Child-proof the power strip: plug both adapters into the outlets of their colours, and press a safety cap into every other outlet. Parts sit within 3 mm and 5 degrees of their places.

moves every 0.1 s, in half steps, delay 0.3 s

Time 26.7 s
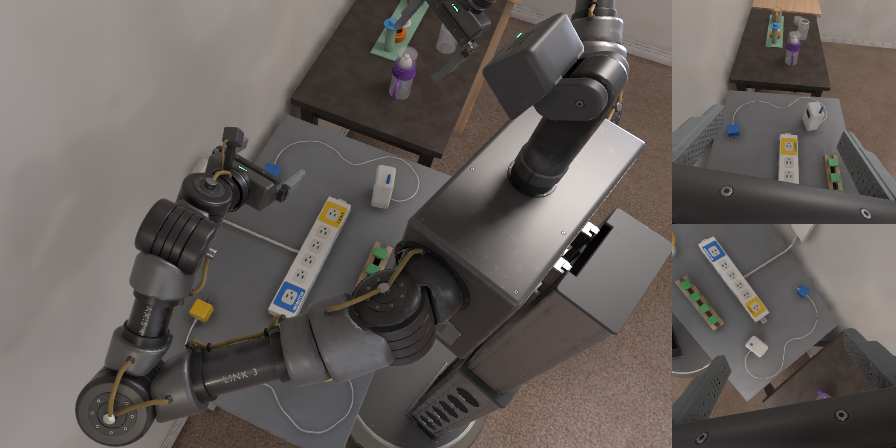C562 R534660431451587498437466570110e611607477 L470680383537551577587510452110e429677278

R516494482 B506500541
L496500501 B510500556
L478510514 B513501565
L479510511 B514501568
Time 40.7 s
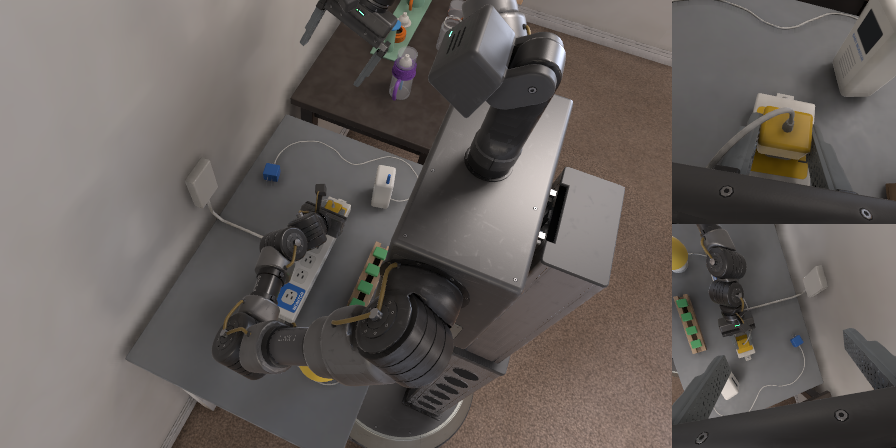C562 R497660420454587482418466546110e552608488 L503783416529567568591502459041e461731308

L500500500
hold
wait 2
L499500498500500500519
hold
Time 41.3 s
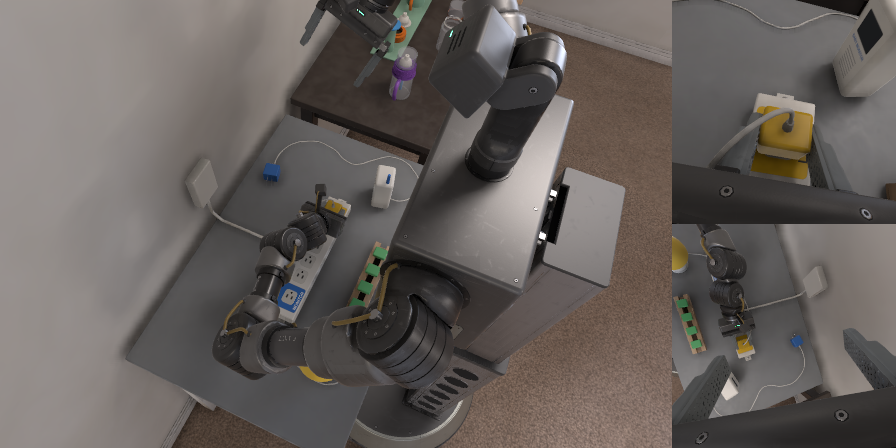C562 R497660419454587482418466546110e552607488 L503783415529567568591502459041e462731308

hold
hold
L500500500
hold
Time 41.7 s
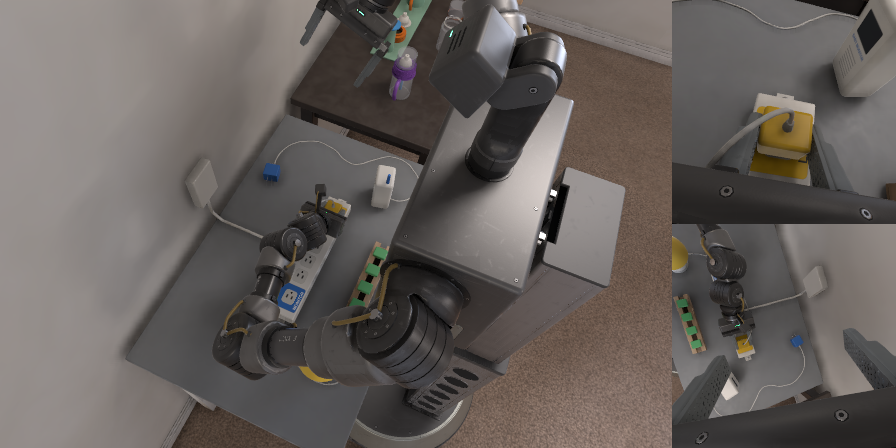C562 R497660419454587482418466546110e552607488 L503783415529567568591502459049e462731308

R499506503499504498500 L498492494
R495524508500516494500e498488490 L493472481
R490542512498528488493e518460474 L481452466500498500500
R486556516496536484500e526442461 L468444452502494499500
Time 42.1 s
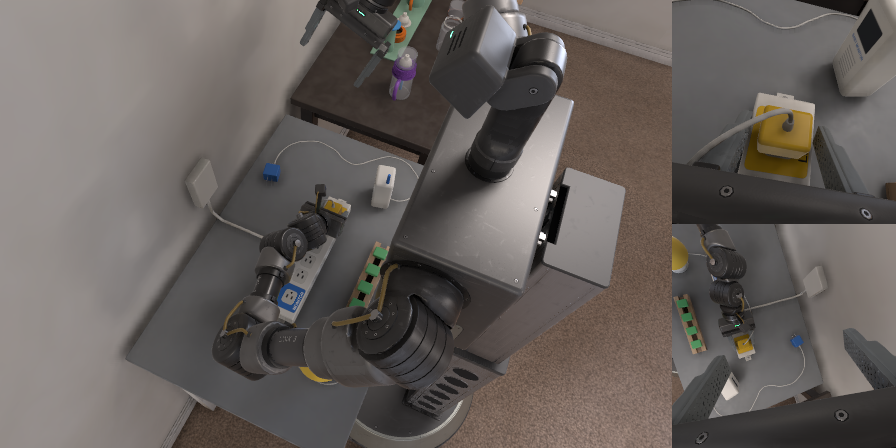C562 R497660419454587482418466546110e552607488 L503783415529567568591502459060e461731308

R487560517494542483488e505452462 L457444445501488497496
R485570523493550481500e465484474 L439452437503478497500
R481584528492556479495e435508485 L413458431504466494493
R477596532489562476500e421528493 L394466426504456494500
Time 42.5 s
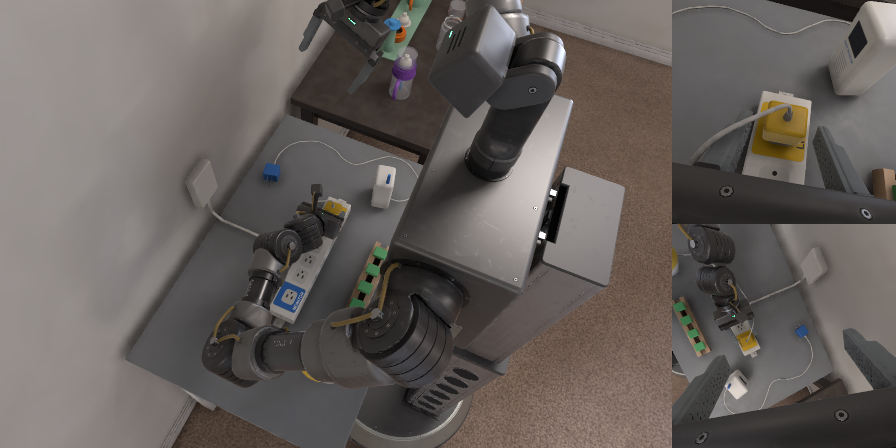C562 R495667422458590488424472559103e554601484 L500775410528567569592502461060e457728303

R477596530487564477495e422540501 L387466422505450496497
R478596527485564478500e428552507 L388468419506448498500
R478596527484564480494e436560512 L387466418506446500500
R478598527482564481500e447568519 L388468419506448500500
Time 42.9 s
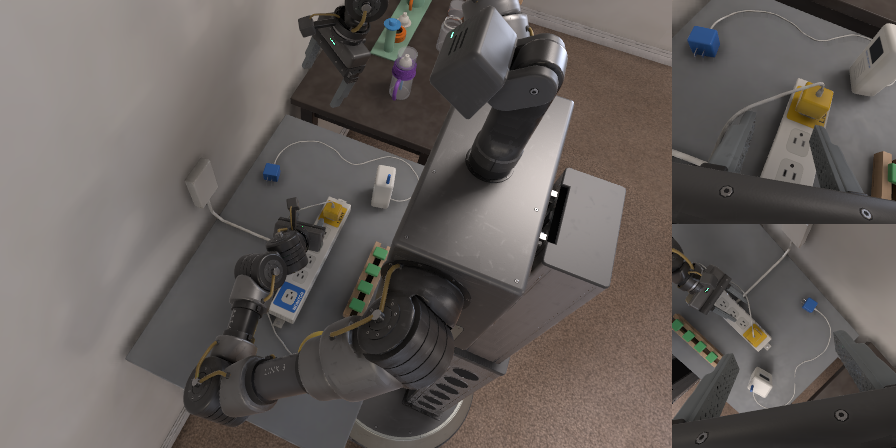C562 R492683427468595497448486584093e544601480 L484766397515564575598499481053e453724284

R476598528481562482494e457574522 L388466419505448502495
R474600529478562480500 L388468419503448503500
R472598527478562480494 L390466419503448503500
R473598525477562483500 L387464418503448503500
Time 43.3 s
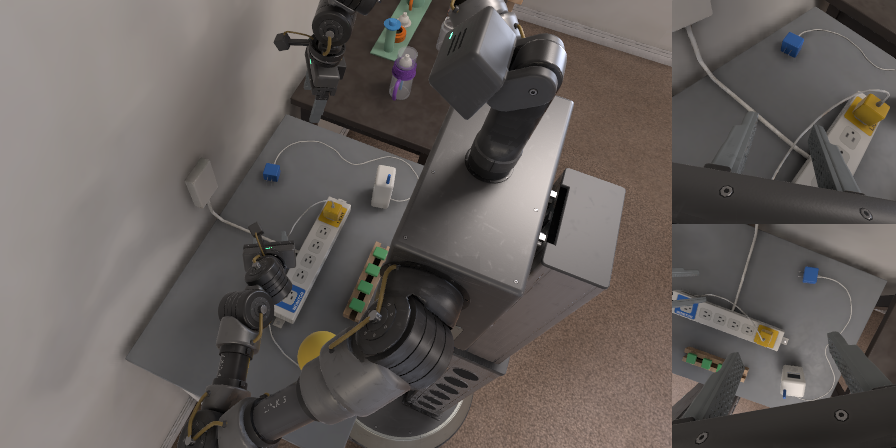C562 R487702432482598497488501599082e531613482 L462760380488561578599498516050e456719263

R471598525477562483495 L388462415503450501500
R471598525475562484500e498586529 L391462416503452501500
R469598526473560484500 L392462418501454502500
R468598524471560485500 L397462422501458502500
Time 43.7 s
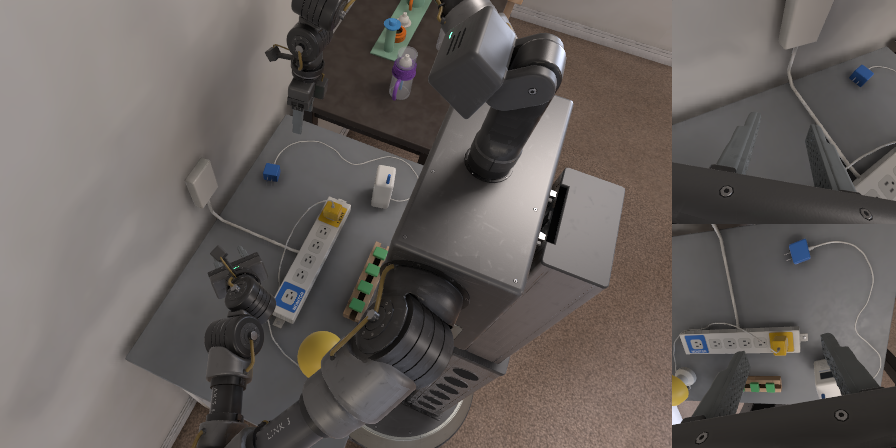C562 R481722437492599487531515594070e525630488 L440753364460559570587499550045e459714249

R467598525471560485500 L406462430498462501500
R465598526469560486500 L426468444498472501500
R462598524470560488500 L448476462498480501500
R462596524468558488500 L473490478
